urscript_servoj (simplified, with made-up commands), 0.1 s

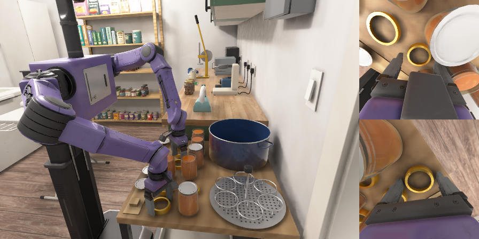R joints 89 55 53 104 -84 -64 -78, 437 -274 19, -1 0 -100, -53 -85 1, 86. L joints 110 -14 27 83 -28 -40 102, 471 0 48, -1 0 -100, 59 -81 0, 81. Torso joints 815. Base. Camera 612 -862 586, -14 92 -36, 99 13 -5
right: servoj([1.5543, 0.9606, 0.9282, 1.8205, -1.4619, -1.1096, -1.3596])
right: rq_move(20)
left: servoj([1.9189, -0.2473, 0.4729, 1.4410, -0.4887, -0.7018, 1.7814])
left: rq_move(34)
set_torso([0.815])
set_base([0.000, 0.000, 0.0000])

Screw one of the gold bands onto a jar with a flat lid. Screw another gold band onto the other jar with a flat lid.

right: servoj([1.5465, 0.9559, 0.9262, 1.8134, -1.4689, -1.0993, -1.3609])
left: servoj([1.8438, -0.2684, 0.4427, 1.3888, -0.5243, -0.6667, 1.7854])
set_base([0.000, 0.000, -0.0002])
